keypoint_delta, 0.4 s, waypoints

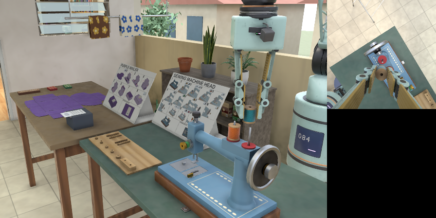R 233 263 775, 1 100 0, -100 1 10, 33. Base. Camera 610, 0 32 95, 100 1 0

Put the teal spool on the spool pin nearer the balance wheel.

R499505478489500496508499494 B500500500
